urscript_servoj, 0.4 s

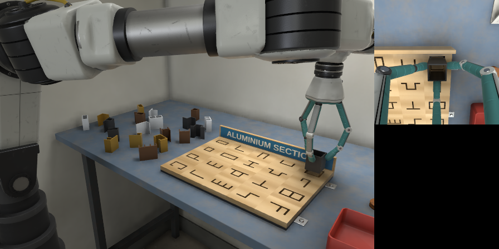R joints 110 65 -114 74 -82 82 -55, 578 -469 869, -1 0 -100, -46 -89 0, 37, tips 0 -25 200, 23 14 199, -19 11 199. Torso joints 286. Base. Camera -139 -729 1217, 66 67 -35, 71 -71 -2
servoj([1.9190, 1.1422, -1.9813, 1.2972, -1.4269, 1.4358, -0.9658])
rq_move(201)
set_thumb([0.000, -0.025, 0.200])
set_index([0.023, 0.014, 0.199])
set_middle([-0.019, 0.011, 0.199])
set_torso([0.286])
set_base([0.000, 0.000, 0.0000])

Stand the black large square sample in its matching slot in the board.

servoj([1.9007, 1.1469, -1.9818, 1.3026, -1.4310, 1.4089, -0.9641])
rq_move(223)
set_thumb([0.000, -0.018, 0.198])
set_index([0.015, 0.005, 0.196])
set_middle([-0.017, 0.011, 0.198])
